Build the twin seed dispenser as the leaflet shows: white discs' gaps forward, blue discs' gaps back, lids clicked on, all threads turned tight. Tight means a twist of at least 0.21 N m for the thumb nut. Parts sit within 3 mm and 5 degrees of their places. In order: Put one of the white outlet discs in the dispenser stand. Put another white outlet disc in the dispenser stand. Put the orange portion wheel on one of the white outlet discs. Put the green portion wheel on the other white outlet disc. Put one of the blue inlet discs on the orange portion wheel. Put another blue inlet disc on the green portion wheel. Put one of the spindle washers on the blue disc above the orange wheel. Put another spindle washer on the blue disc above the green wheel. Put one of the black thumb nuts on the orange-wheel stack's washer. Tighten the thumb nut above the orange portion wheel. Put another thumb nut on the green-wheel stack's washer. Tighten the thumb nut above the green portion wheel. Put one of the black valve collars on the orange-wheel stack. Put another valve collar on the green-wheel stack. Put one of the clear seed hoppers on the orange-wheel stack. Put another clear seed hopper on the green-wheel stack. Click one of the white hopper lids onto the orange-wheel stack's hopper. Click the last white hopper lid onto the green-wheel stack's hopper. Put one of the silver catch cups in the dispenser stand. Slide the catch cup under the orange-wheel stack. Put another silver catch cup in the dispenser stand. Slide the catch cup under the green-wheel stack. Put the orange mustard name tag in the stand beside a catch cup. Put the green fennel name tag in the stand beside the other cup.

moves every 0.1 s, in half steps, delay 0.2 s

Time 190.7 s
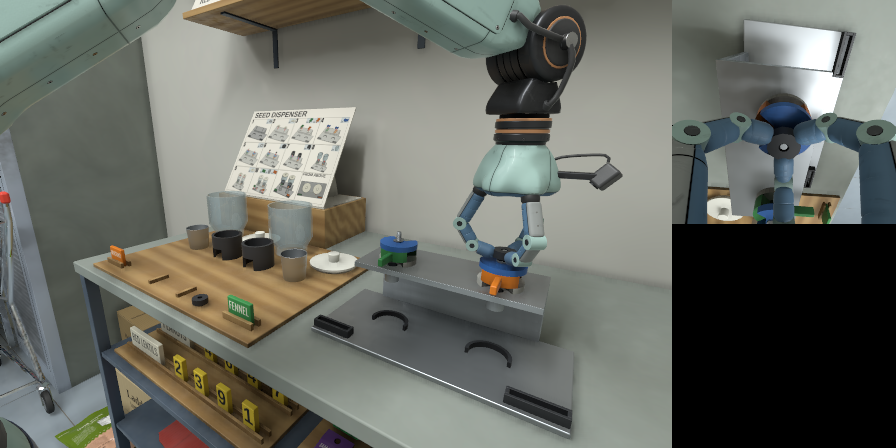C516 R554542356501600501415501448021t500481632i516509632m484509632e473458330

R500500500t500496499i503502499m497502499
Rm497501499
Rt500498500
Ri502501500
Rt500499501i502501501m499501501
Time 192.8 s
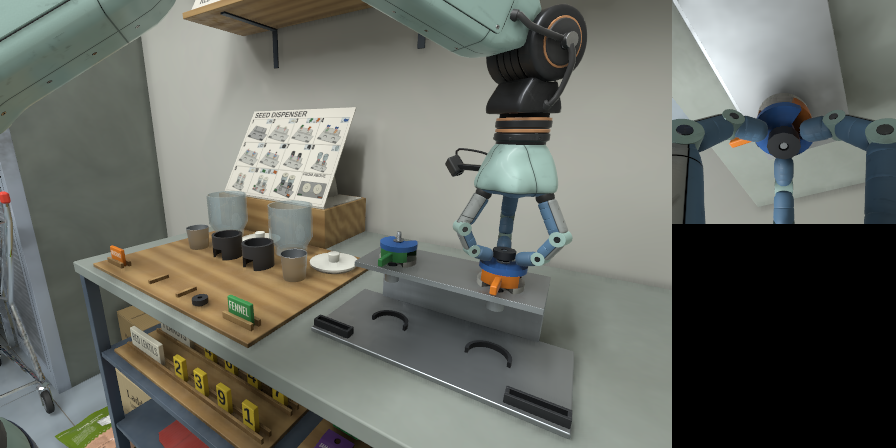C516 R554542356501600501598499519032t500476632i521512632m479512632e473458330

R500500500500382500500
R500500500500382500500
R500500500500382500500
R500500500498382499500
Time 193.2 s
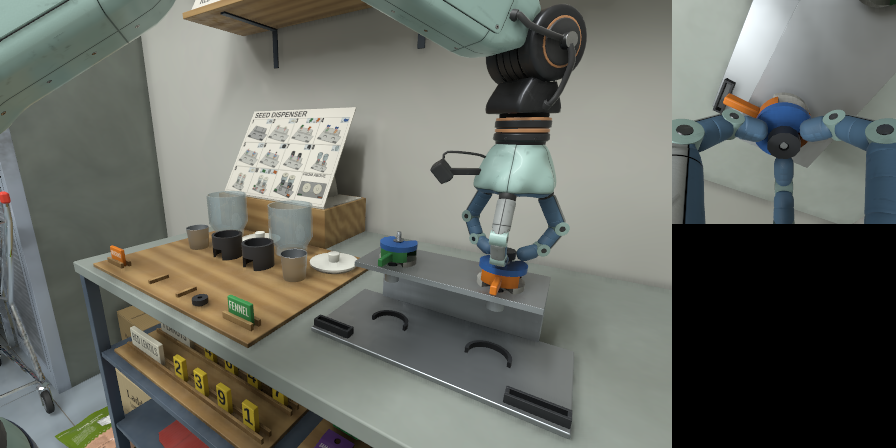C516 R554542356501600501547499588032t500476632i521512632m479512632e473458330

R500500500498384499500
R500500500500382500500
R500500500500380500500
R500500500500382500500
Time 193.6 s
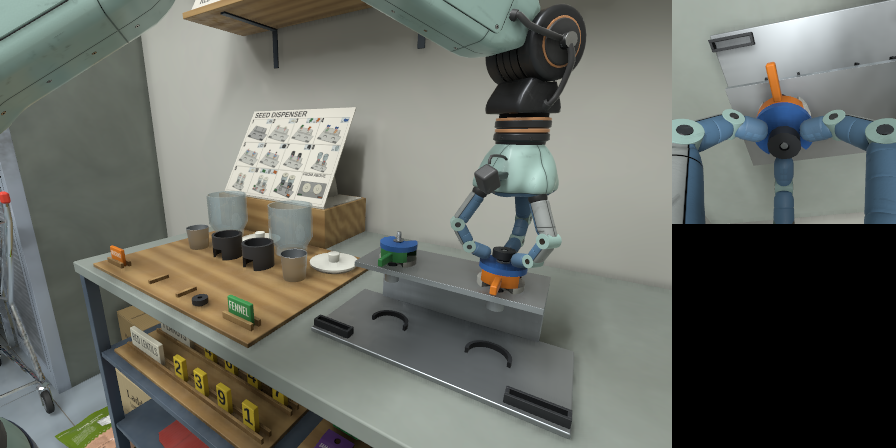C516 R554542356501600501462499592032t500476632i521512632m479512632e473458330

R500500500498382499500
R500500500498382499500
R499500502500410500500
R500500500500454500500
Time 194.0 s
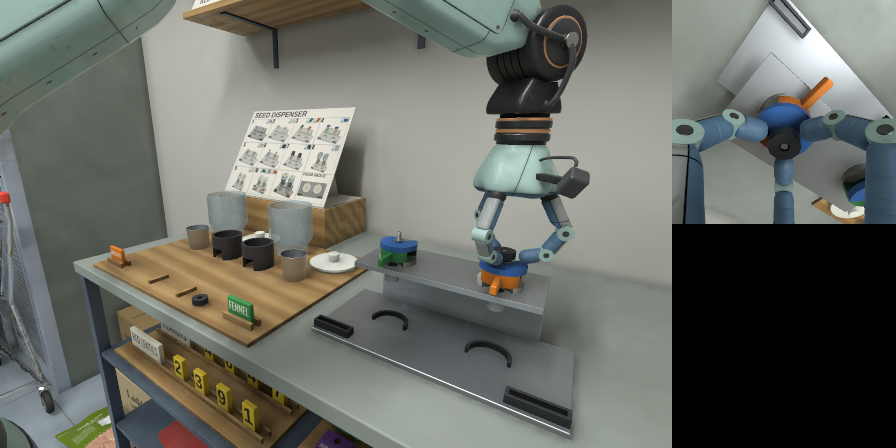C516 R554542356501600501404501529032t500476632i521512632m479512632e473459330

hold
hold
hold
Rt500506500i496498500m504498500
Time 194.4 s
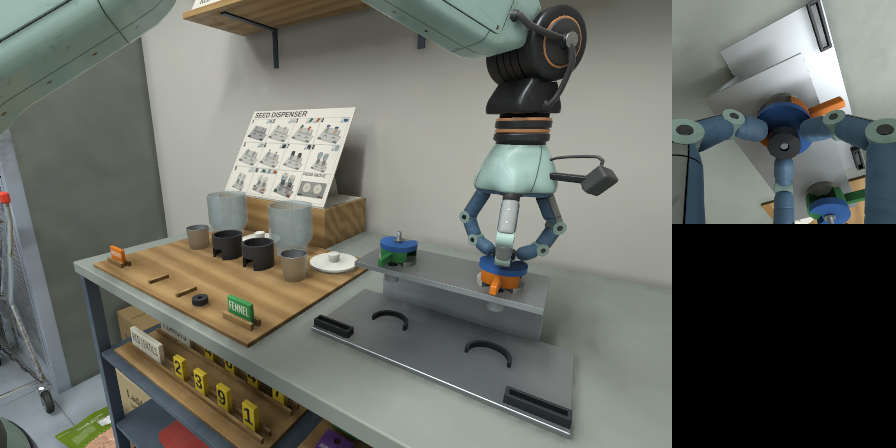C516 R554542356501600501400501499032t500476632i521512632m479512632e473459330

hold
Ri496498500m504498500
Rt500498500i496498500m500500501
Rt500499500i499500500m501500500
Rt500505497i493496496m508495495
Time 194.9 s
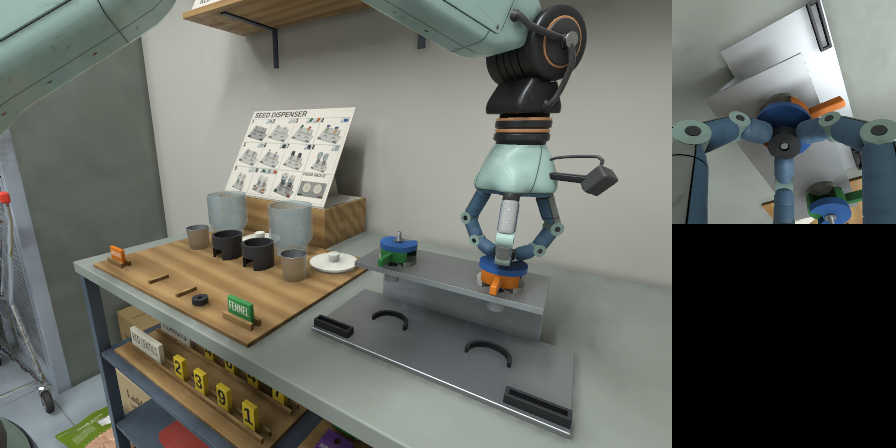C516 R554542356501600501400501499025t500480633i518510633m482511633e473458330

Rt500510494i488493491m514492491
Ri489494492m512493492
R500498500500526500500t500509495i487493491m513493491
R500498500500572500500
R500498500500604500500
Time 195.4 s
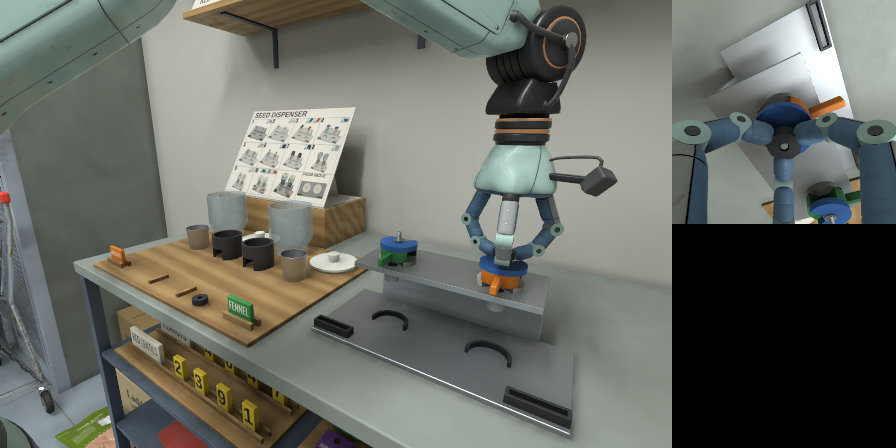C516 R554542356501600501400501499021t500481631i516509632m484509632e473459330

R500498500500616500500m513493491
R500498500500618500500t500510493i485492489m515492489
R500498500500620500500t500512493i483491488m517491488
R500498500502618501500t500512492i482491487m517491487
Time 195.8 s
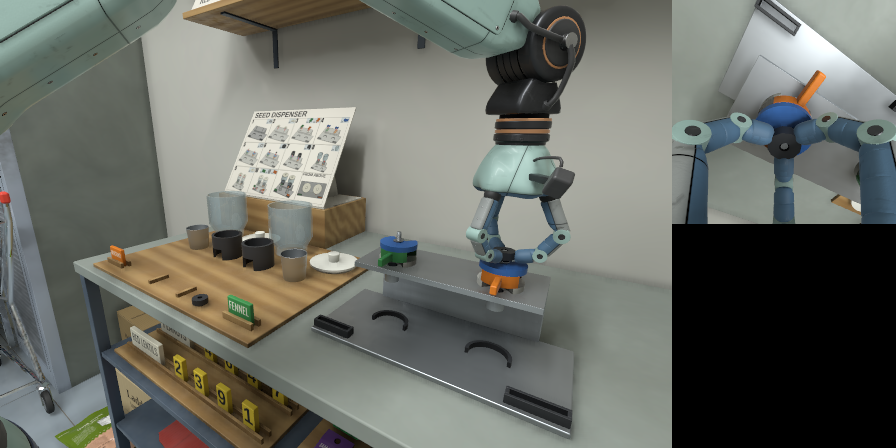C516 R554542356501600501421500562021t500482632i516509632m484509632e473459330

R498498499502618501500
R498498499500616500500
R499498502500618500500
R499498502500620500500
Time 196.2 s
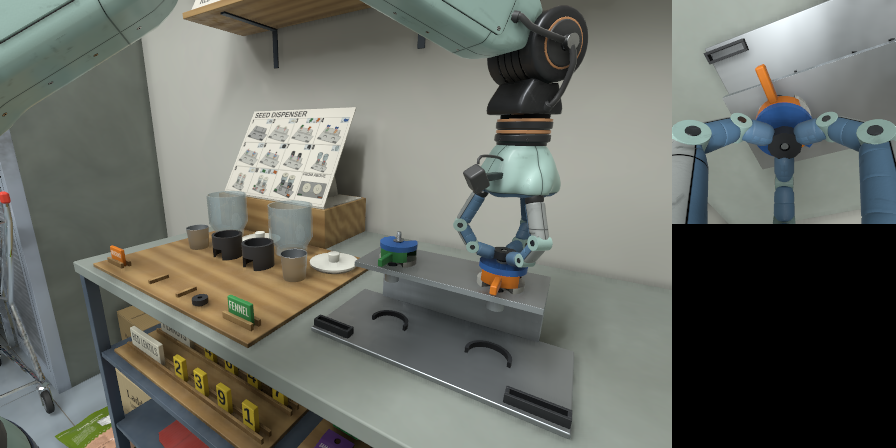C516 R554542356500600501498499600020t500482631i516509632m485509631e473459330

R500498500500618500500
R500498500500618500500
R500498500500618500500
R500498500500618500500
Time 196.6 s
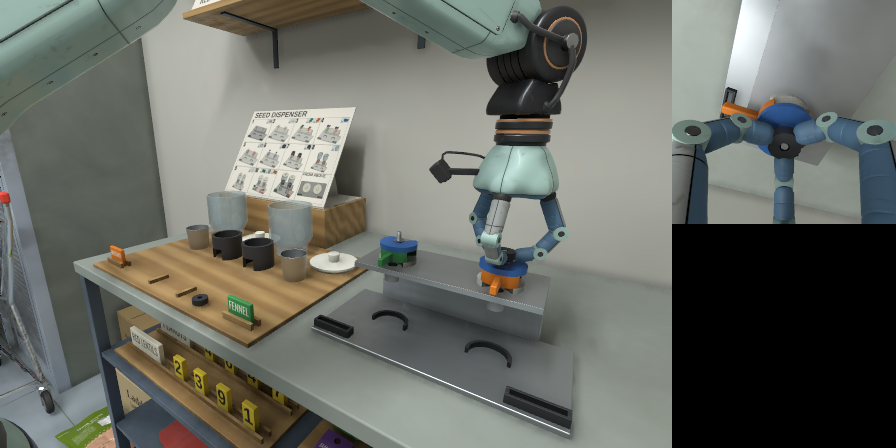C516 R554542356500600501576499564020t500482631i516509631m485509631e473459330

R500498500500618500500
R502498501500618500500
R502498501501618498500
R500498500501618498500
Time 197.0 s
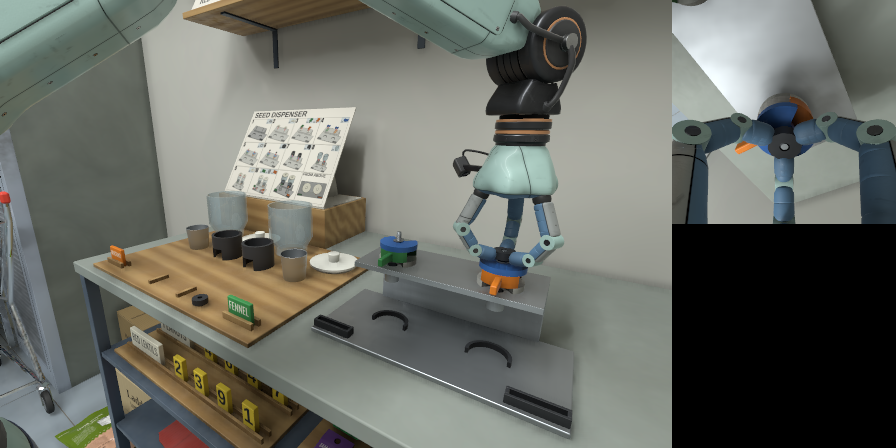C516 R553543356500600501598500481020t500482631i516509631m484509631e473459330

R500498500500616500500
R502498501500616500500
R500498500500620500500
R500498500500618500500
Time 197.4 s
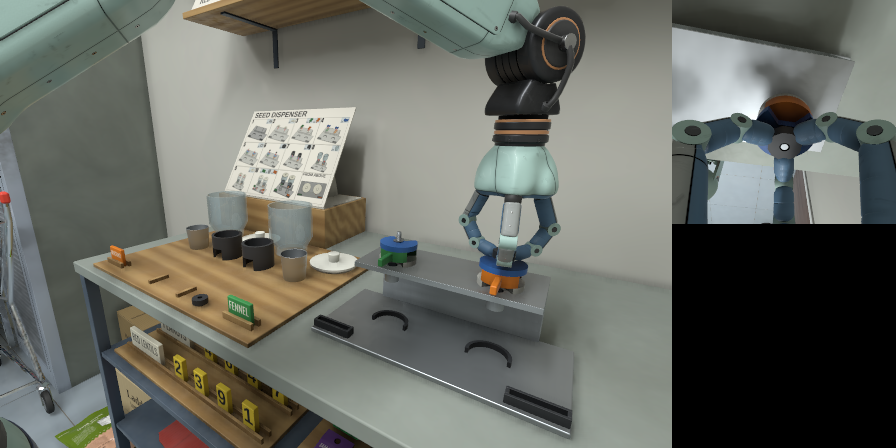C516 R553543356501600501548500413020t500482631i516509631m484509631e473458330

R501498498500620500500
R501498498500620500500
R501498498500618500500
R500498500500590500500
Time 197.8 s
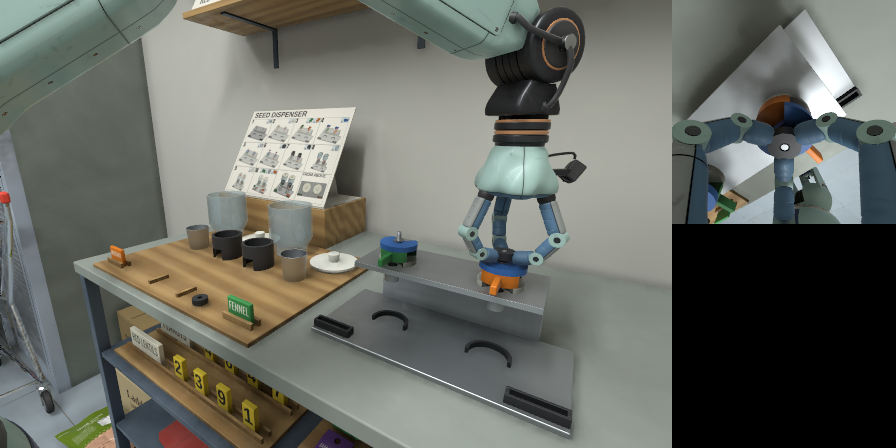C516 R554543356501600501463501407020t500482631i516509631m484509631e473459330

R500498500500544500500
R500498500500512500500t500510494i484492489m515493490
Rt500507496i487494492m512495493
hold
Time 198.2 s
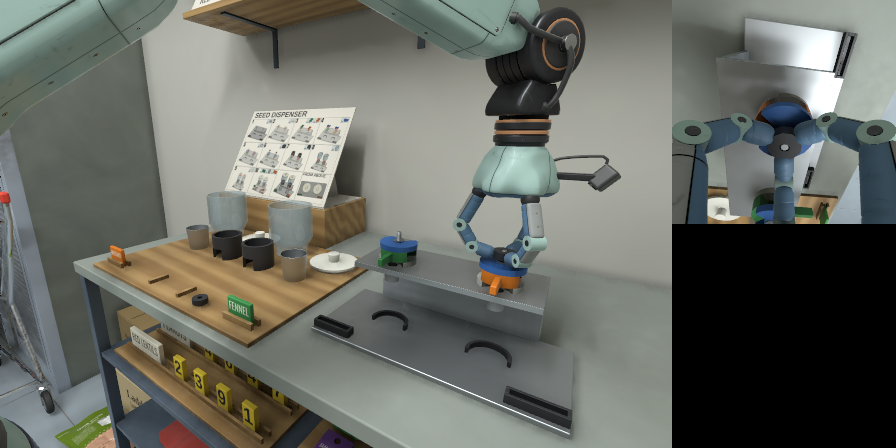C516 R554543356500600500415501447020t500482631i516509631m484509631e473459330

Ri487494491m512495492
Rt500506496i490495493m510496494
Rt500502499i496498498m504498498
Rt500499500i501500500m499500500
Rt500497500i502501500m498501500
Rt500496500i503502500m497502500
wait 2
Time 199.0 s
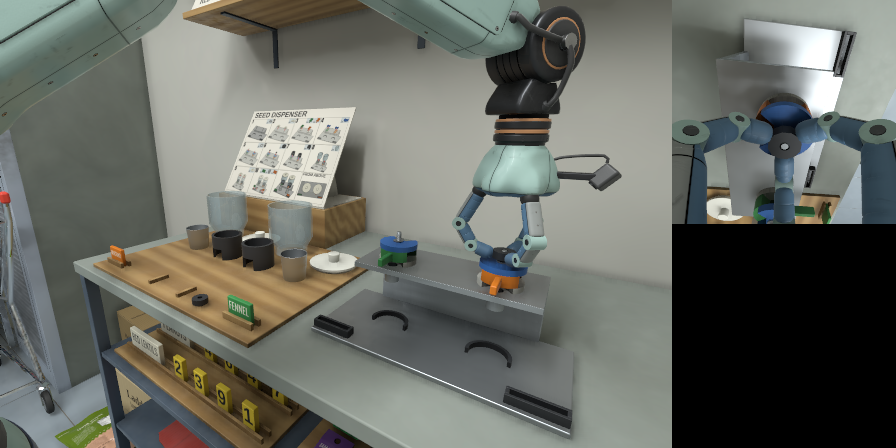C516 R554542356501600500415501448025t500480632i518510632m482510633e473459330

Rt500499500i501501500m498501500
R500500500500492500500t500499500i501501500
R500500500500454500500
R500500500500414500500
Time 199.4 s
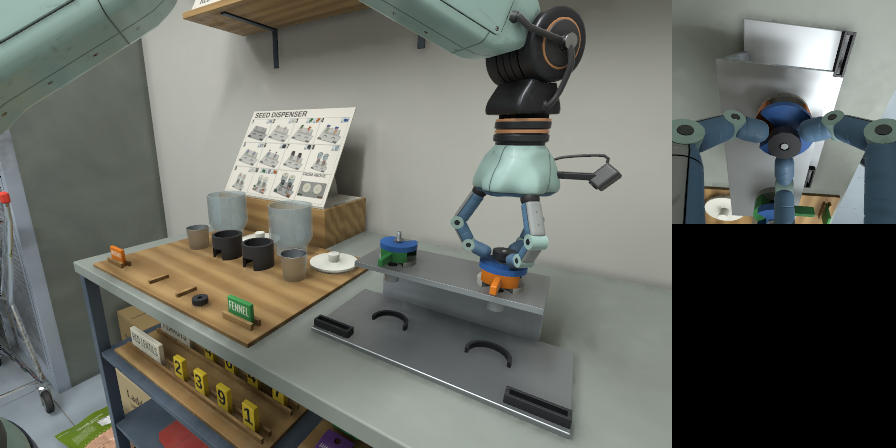C516 R554542356501600500415501447031t500477632i520511632m480512632e473459330

R500500500500394500500t500499501
R500500500500392500500
R500500500500390500500
R500500500500390500500
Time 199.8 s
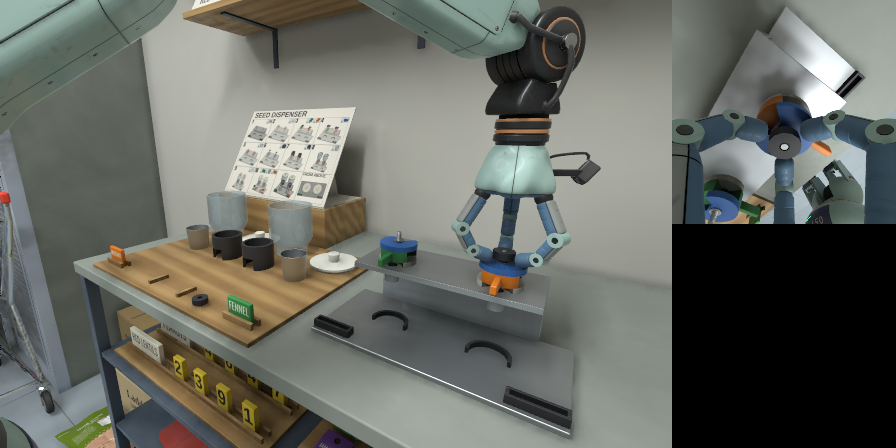C516 R554542356501600500462501407032t500476632i521512632m479512632e473459330

R500500500500390500500
R500500500500388500500
R500500500500388500500
R500500500500392500500
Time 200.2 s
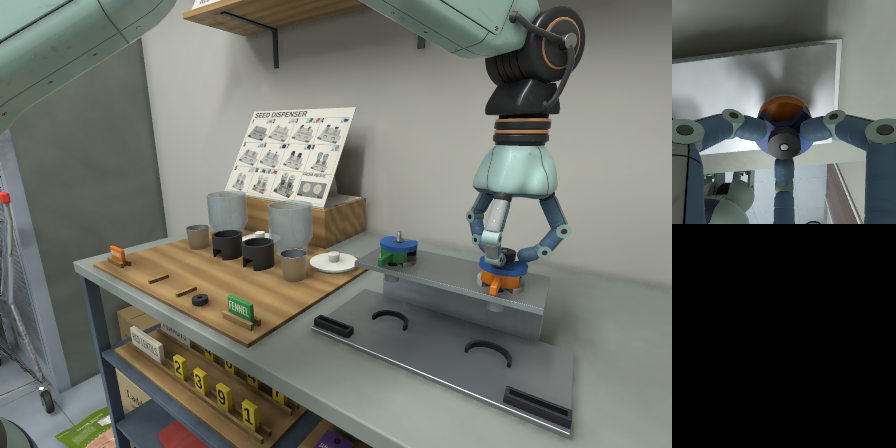C516 R554542356501600501543500409033t500475633i521512632m479512632e473459330

R500500500500392500500
R500500500500390500500
R500500500500390500500
R500500500500392500500
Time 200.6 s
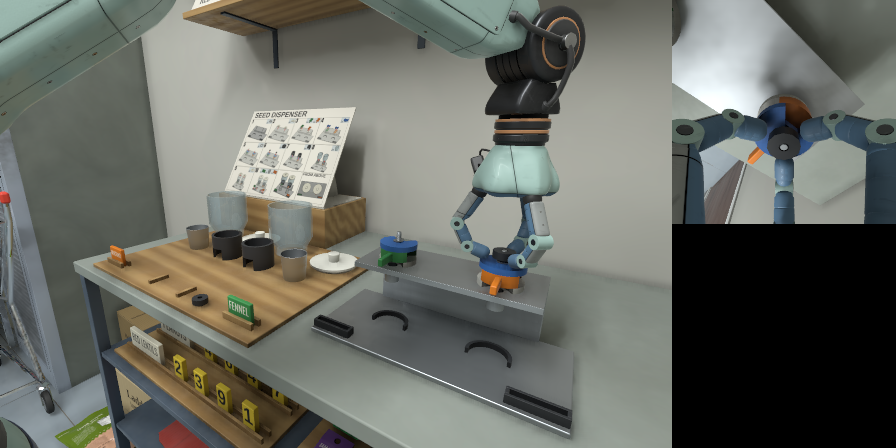C516 R554542356501600501595499470033t500475633i521512632m479512632e473458330

R500500500500390500500
R500500500500390500500
R500500500498390499500
R500500500498390499500
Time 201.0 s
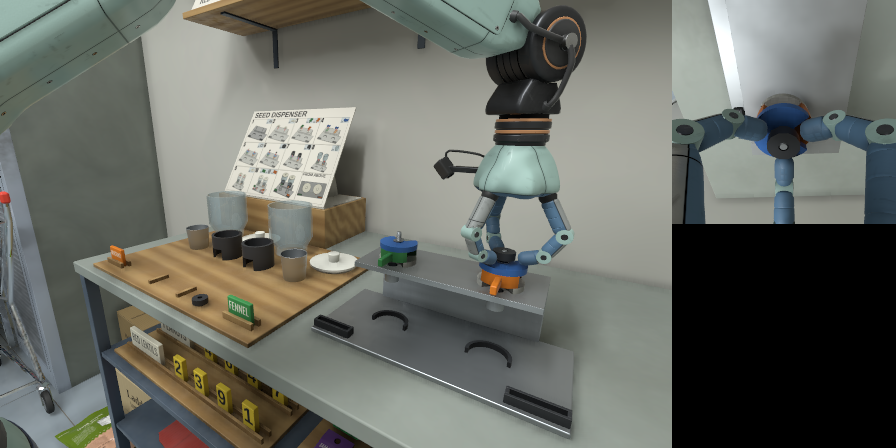C516 R554542356501600501587499549033t500475633i521512632m479512632e473458330

R500500500500390500500
R500500500500392500500
R500500500500392500500
R500500500498390499500
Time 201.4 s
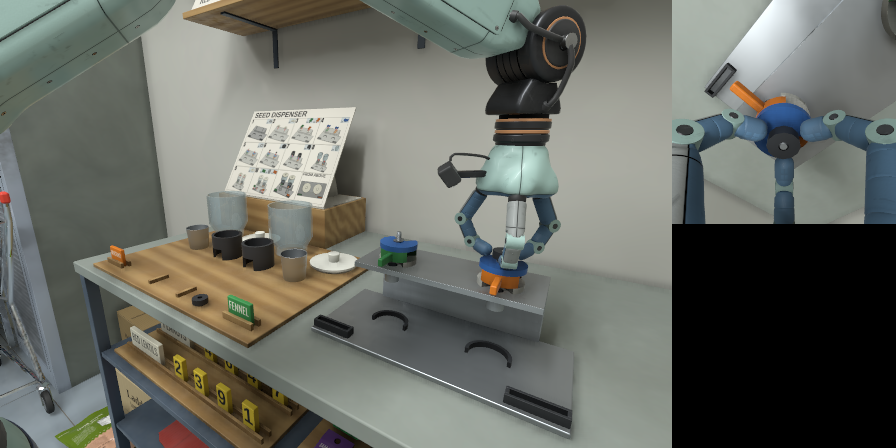C516 R554542356501600501524499597033t500475633i521512632m479512632e473458330

R500500500498388499500
R500500500500398500500
R500500500500436500500
R500500500500478500500
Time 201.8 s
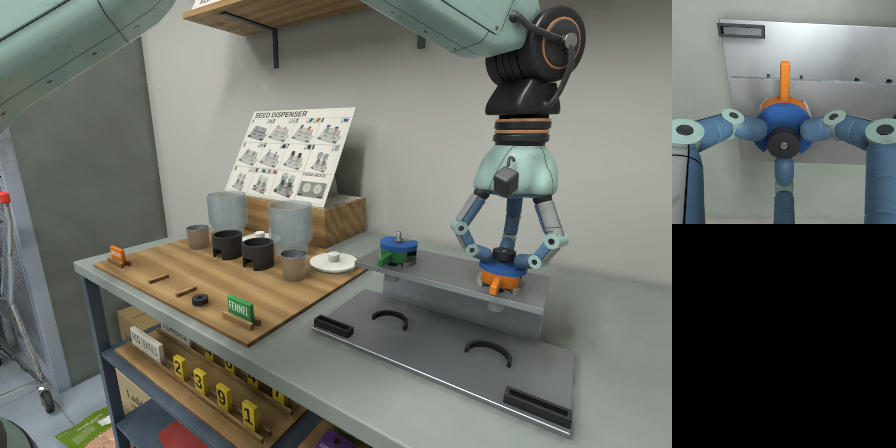C516 R554542356501600501445500583033t500475633i521512632m479512632e473458330

hold
hold
Rt500506500i496498500m504497500
hold
Ri496498500m504497500
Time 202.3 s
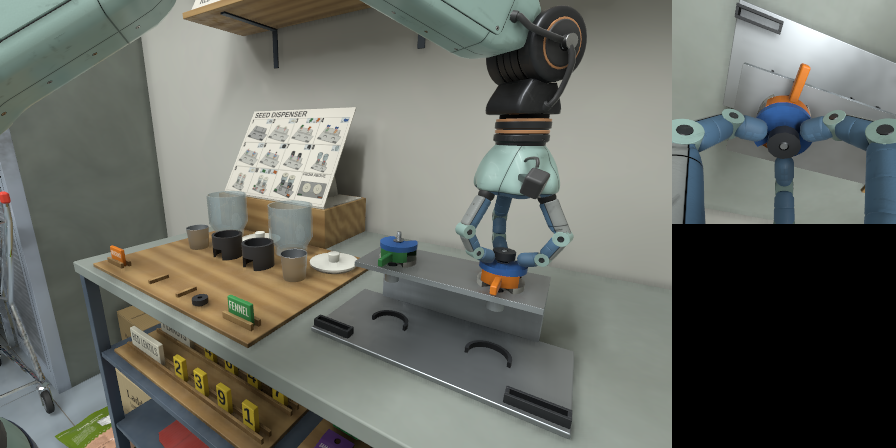C516 R554542356501600501430500572033t500475633i521512632m479512632e473459330

Rt500501500i496498500m504498500
Rt500501498i497498498m503498498
Rt500507495i490494493m510494493
Rt500512492i484490487m517490487
Rt500513491i482490486m518490486
R501498498500508500500i483490487
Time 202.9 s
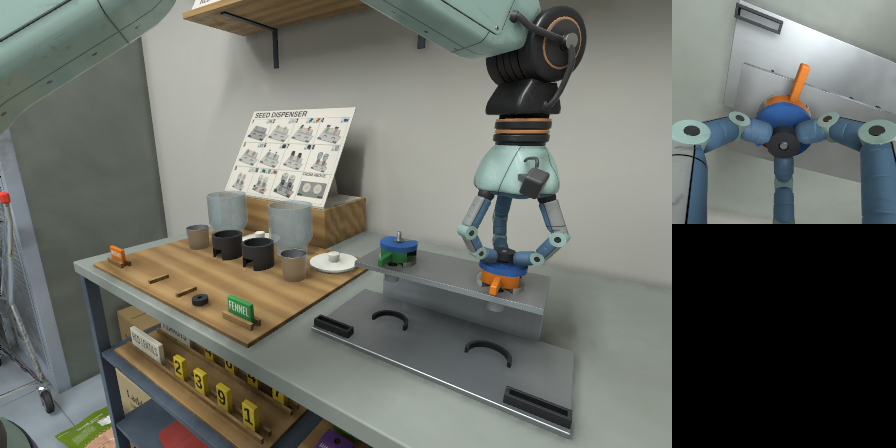C516 R554542356501600501430500572023t500481632i517510632m483509632e473459330

R501498498500550500500t500509495i488493492m512492492
R501498498500594500500t500508496i489493493m510492493
R500498500500614500500t500509495i487492491m512491491
R500498500500620500500t500511493i485491489m514490488
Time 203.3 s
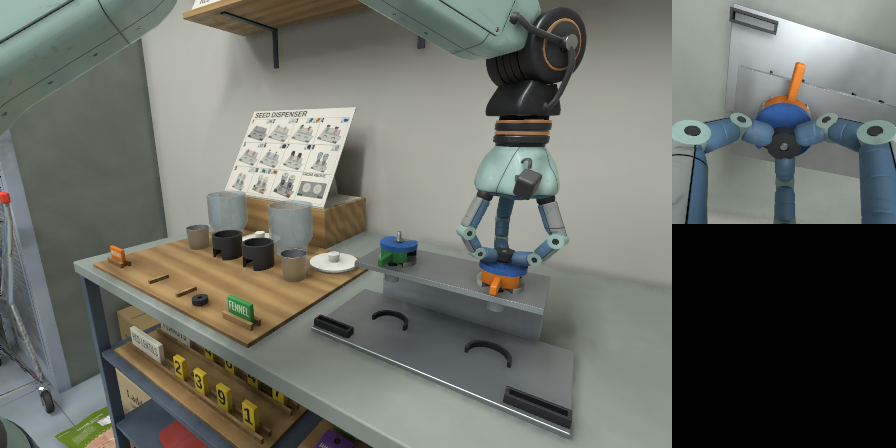C516 R554543356501600501442499582020t500482631i516509631m485510631e473459330

R498498499500620500500t500512492i484490487m516489487
R498498499502618501500
R498498499502620501500
R498498499500618500500
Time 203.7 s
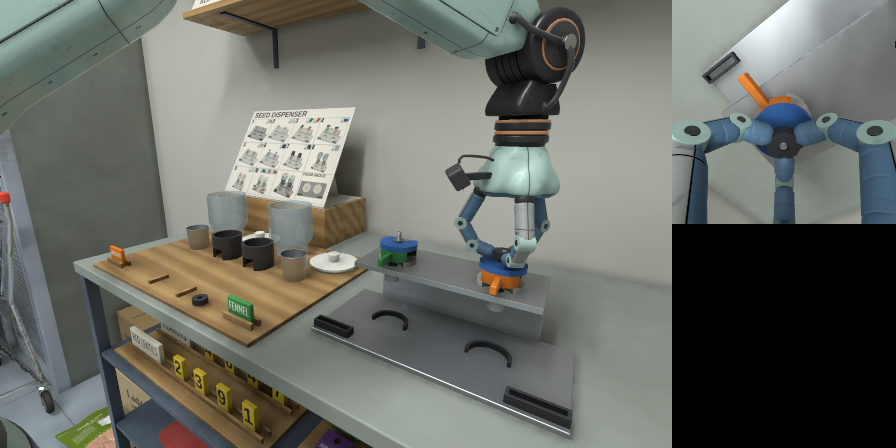C516 R554543356501600501525499597020t500481632i516509631m485509631e473458330

R498498499500620500500
R498498499500616500500
R498498499500592500500
R499498502500568500500
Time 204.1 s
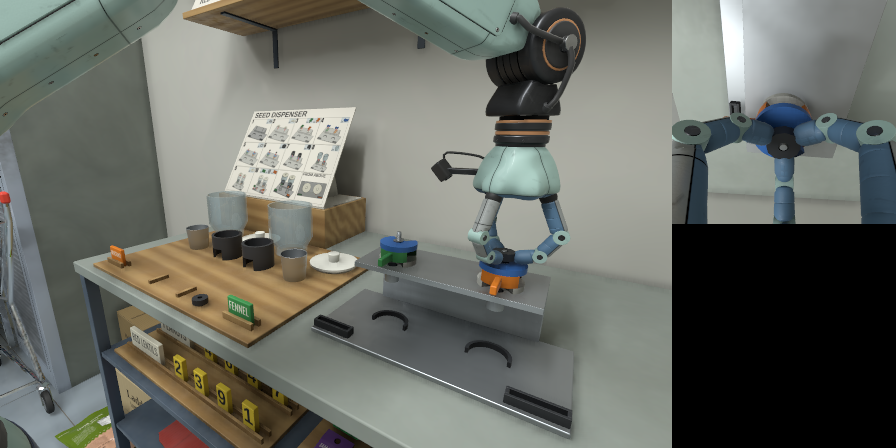C516 R554543356501600501591499541020t500482632i516509631m485509631e473459330

R499498502500558500500
R499498502501556498500
R499498502501556498500m514487487
R499498502500556500500
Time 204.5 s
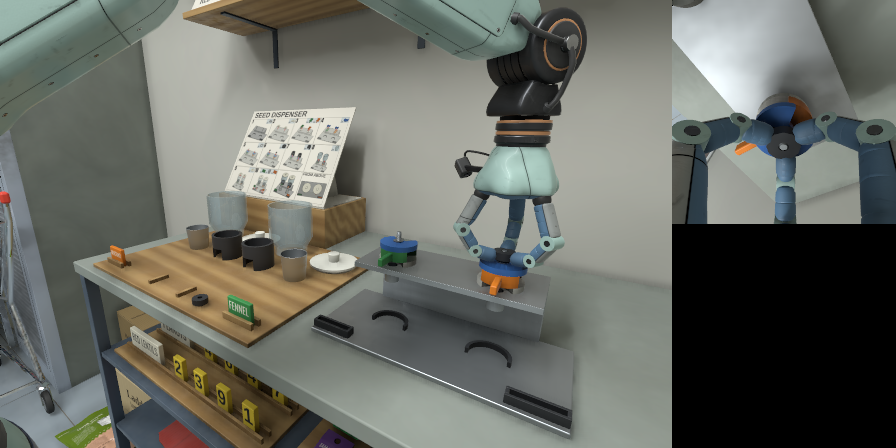C516 R554543356500600500599500485020t500481632i516508631m486510631e473459330

R500498503500556500500
R500496503500554500500i480494487m512486488
R502496504501540498500
R502498504501528498500
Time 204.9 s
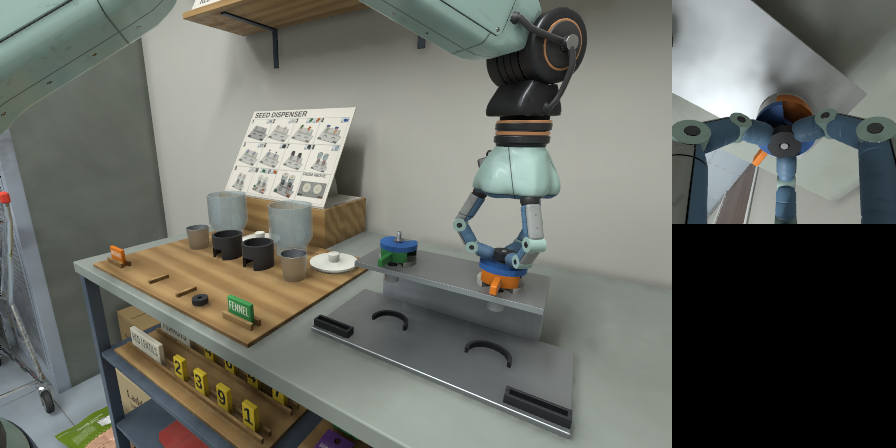C516 R553543355500600501584500446021t500481632i518506631m487510631e473459330

R502498504500522500500
R503498502500520500500i478496486m511486489
R503498502500518500500
R503498502500520500500
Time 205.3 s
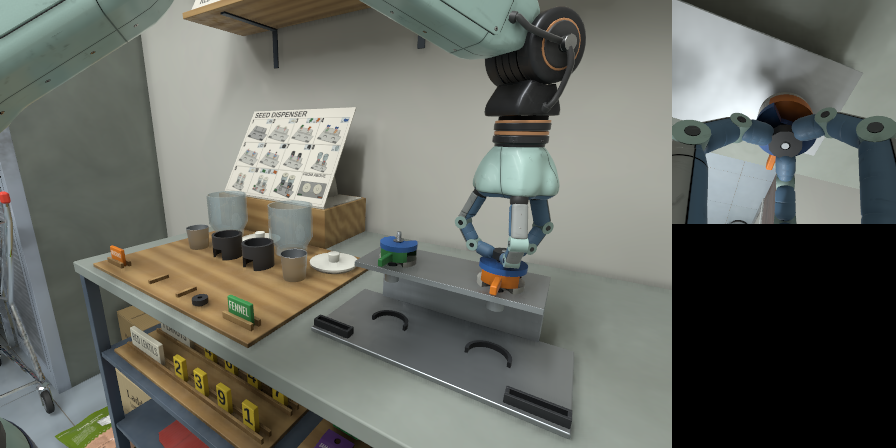C516 R553543355500600501569500428020t500482631i519505631m487509631e473458330

R503498502500520500500
R503498502500520500500i478498486
R502498501500520500500
R500498500500520500500i479499487m512484488
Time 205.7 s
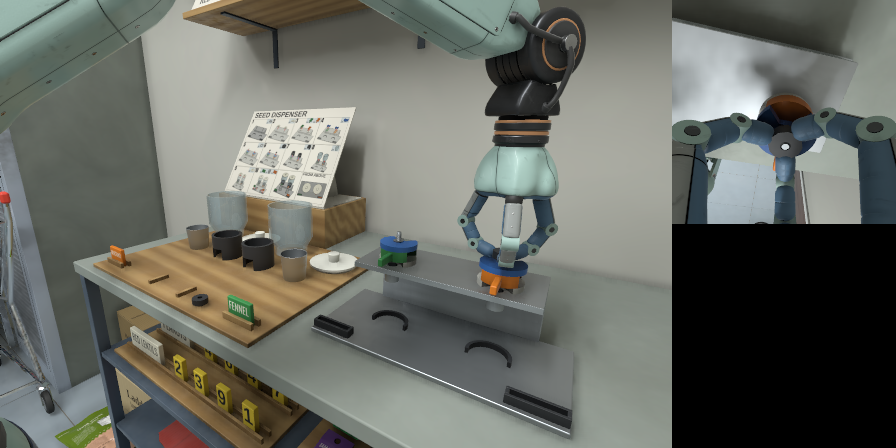C516 R553543356500600501559501419020t500482631i519505631m486509631e473458330

R500498500500520500500
R500498500500522500500
R500498500500536500500i479502487m512482487
R498498499501548498500
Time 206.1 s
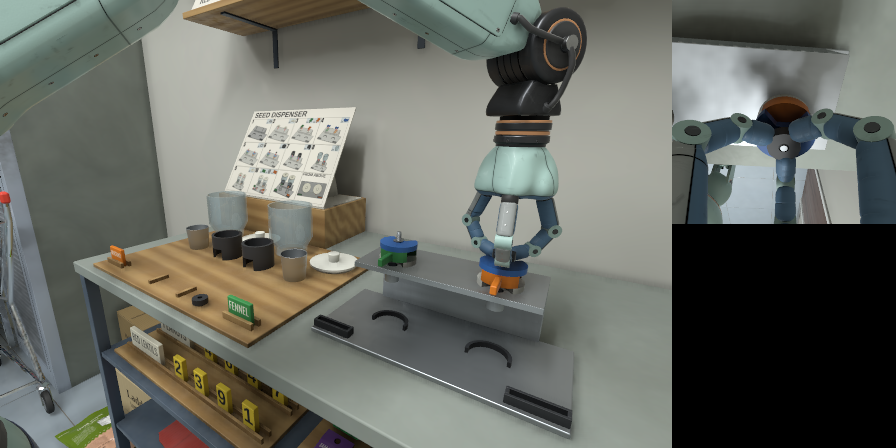C516 R554543356500600501547501412020t500482631i517503631m485511631e473459330

R498498499501540498500
R498498499500528500500i478505488m510480487
R500500500500494500500
Ri478506488m510478487
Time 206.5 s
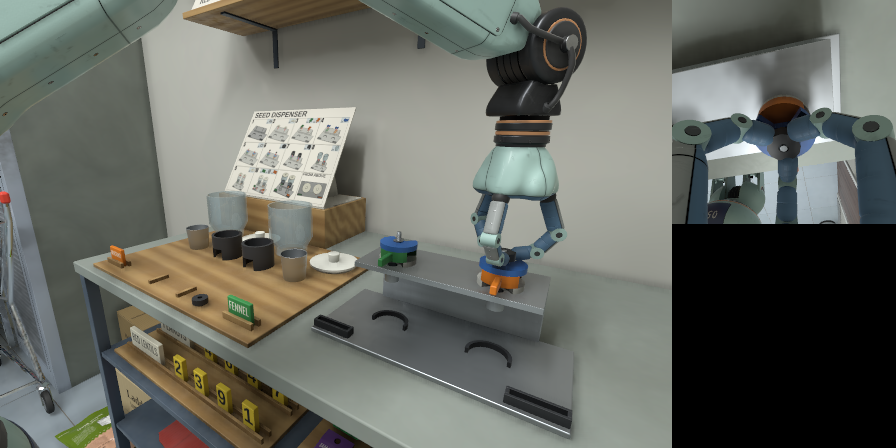C516 R554543356501600501522501402020t500482631i517502630m486512631e473459330

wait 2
Ri478506488
Rt500507496i485504493m508485492
Rt500502499i496501499m502496499
R498498499t500498500i501500500m499500500
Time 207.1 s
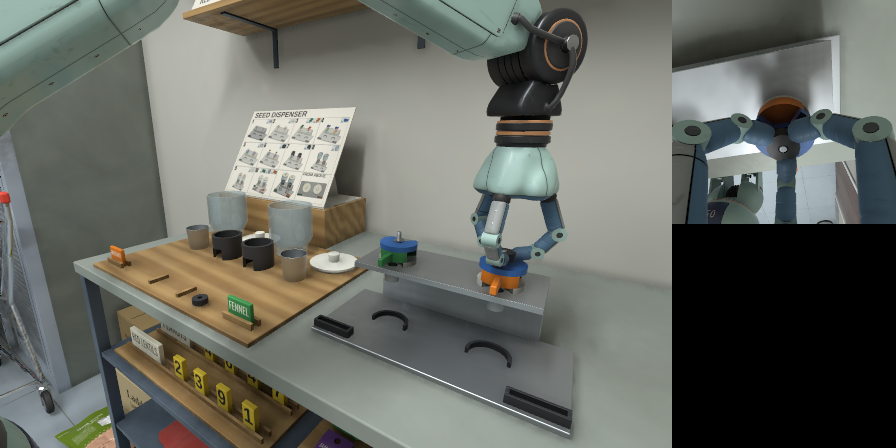C516 R554543356500600501525501403019t500482631i516503631m485511631e474459330

Rt500496500i503502500m497501500
Rt500493500i505506500m494502500
Rt500493501i506507501m492501501
Rt500496501i504509501m495501501
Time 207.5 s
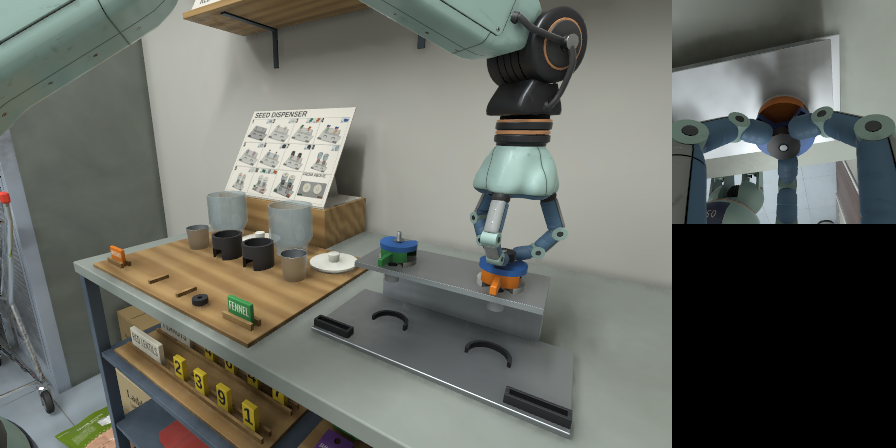C516 R554543356500600501525501403024t500480631i519503631m484513632e473459330

Ri501506501m497500501
hold
hold
Rm500499500
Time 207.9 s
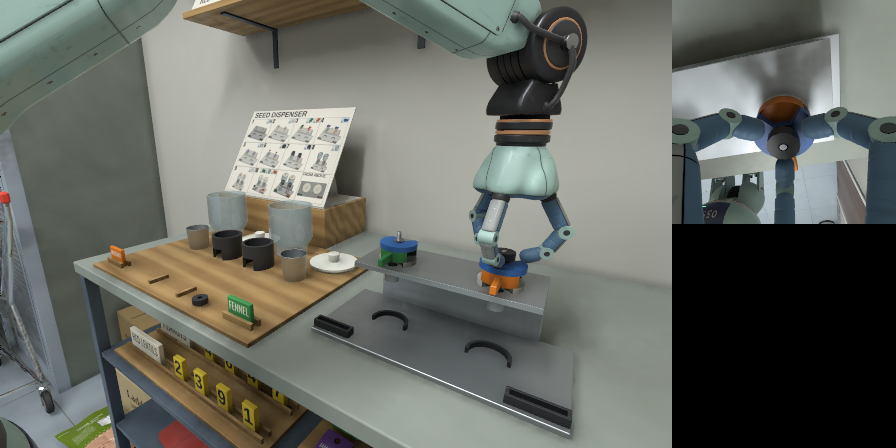C516 R554543356501600501524501403037t500473632i524512632m478514632e473459330

hold
R500492500
R499470502
R492454501500496500500
R471456508500484500500
R445468515500468500500
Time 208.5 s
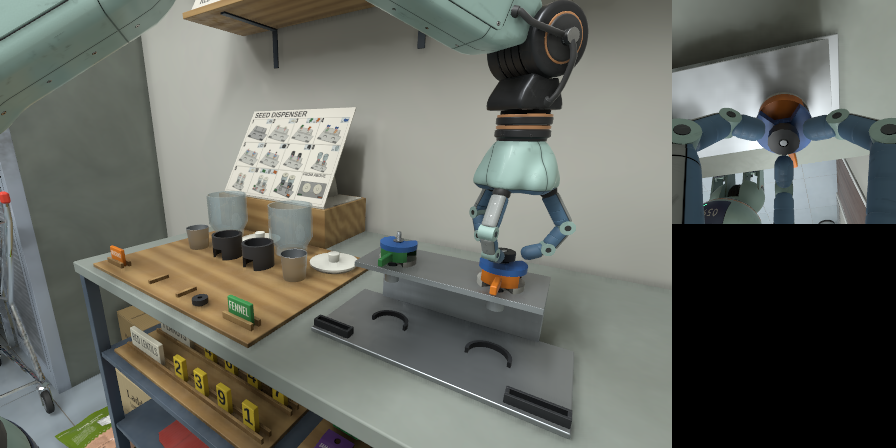C516 R554540356501600501524501403037t500474632i523513632m477513633e473458330

R415482525500452500500
R393496530500440500500
R382504534499434502500
R382510534499434502500
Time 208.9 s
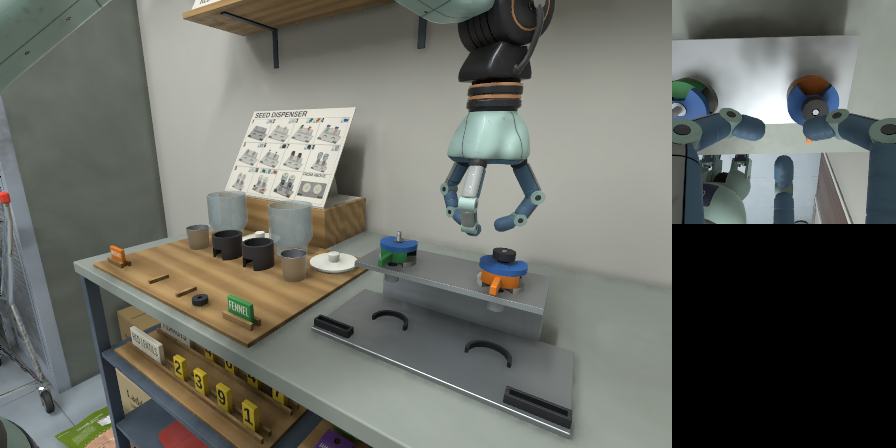C516 R542533359501600501545501411037t500474632i523513632m477513633e463448330

R383516533499434502500
R383522533499434502500
R387526534499436502500
R389532532500438503500
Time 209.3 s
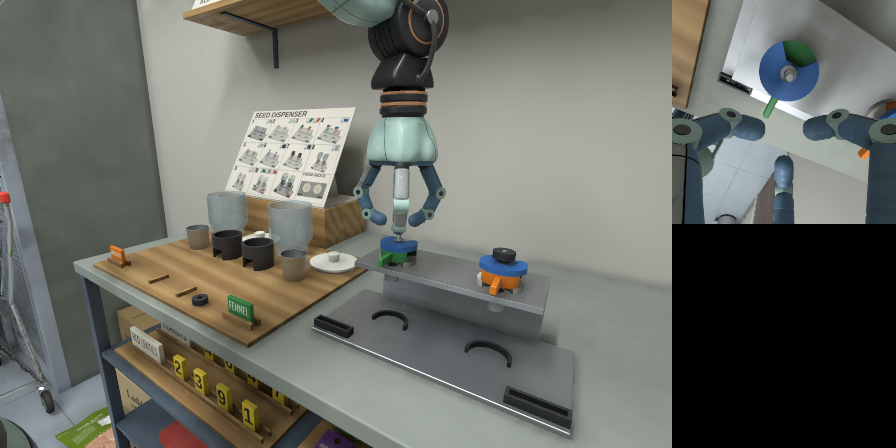C516 R516535366501600501583500444037t500474632i523513632m477513633e446436331

R390538530500438503500
R390542530500438500500
R391544532500440500500
R391544532500440503500
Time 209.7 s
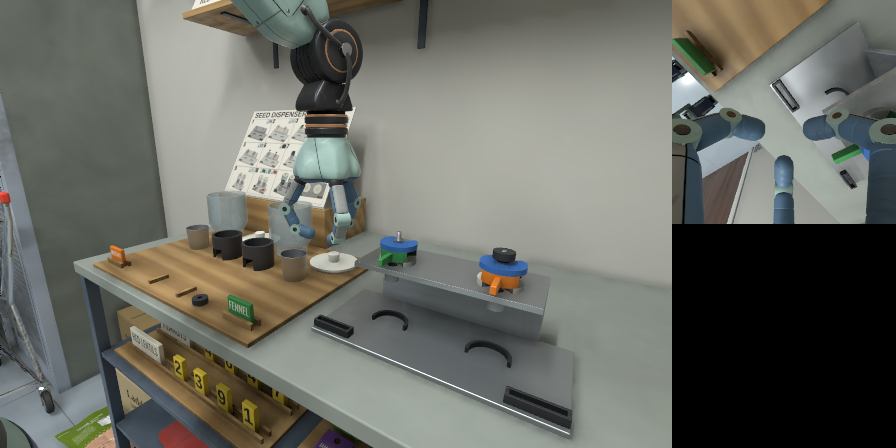C516 R492542373501600500599499488037t500474632i523513632m477513633e434430331

R393546530500440503500
R393546530500440503500
R391546532500438503500
R393546533502440501500
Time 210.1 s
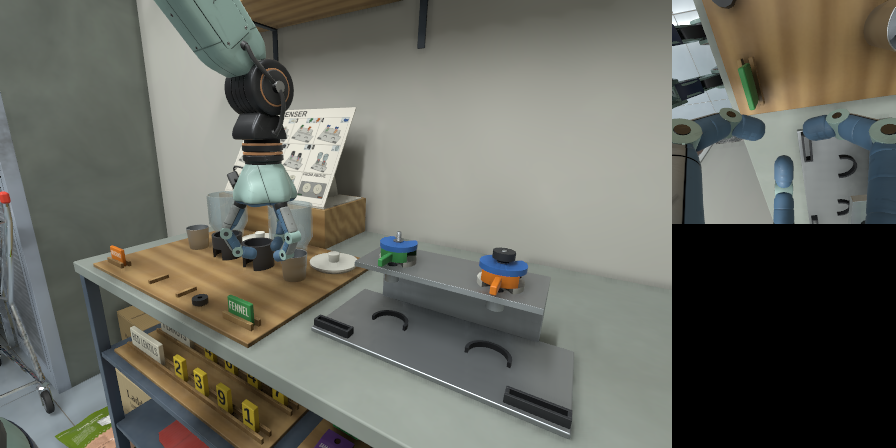C516 R468552379501600500594499533037t500474632i523513632m477513633e427429332

R398544529500444500500
R415540525499452502500
R445536518500468503500
R474528507500484503500
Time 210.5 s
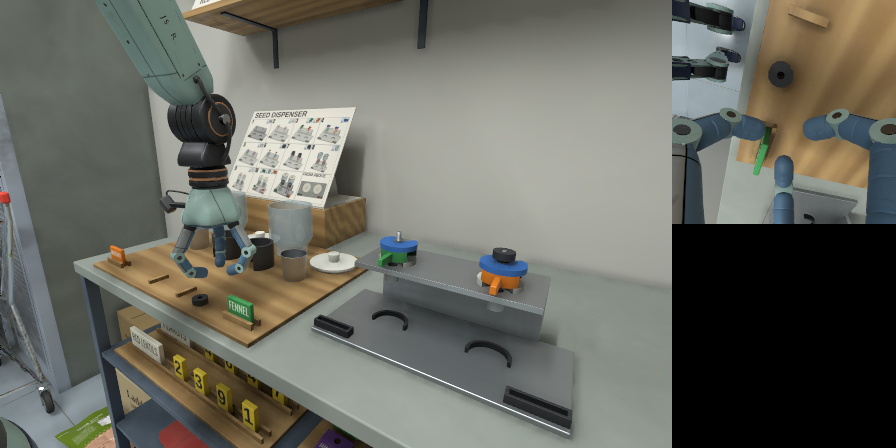C516 R445562386501600500570499571037t500474632i523513632m477513633e423430338

R492514501
R497504500502500501500
hold
hold
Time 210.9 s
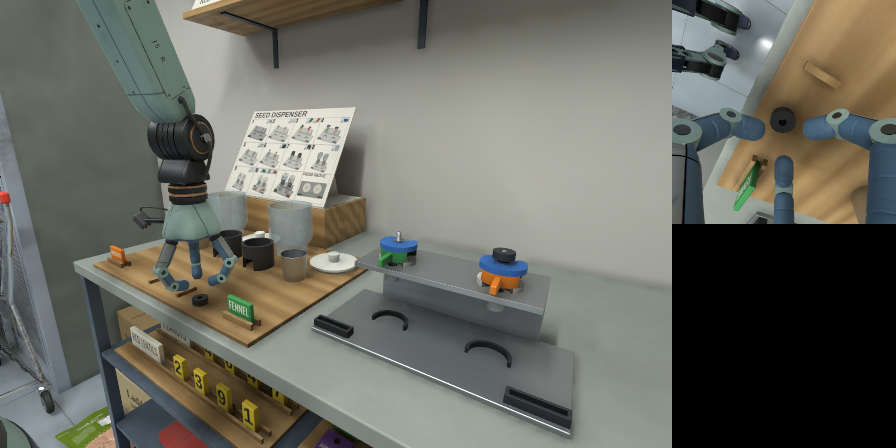C516 R437568388500600500558500582037t500474632i523513632m477513633e422432344

R503520500500500500500
R501538498
R500542500
R500536500500498500500
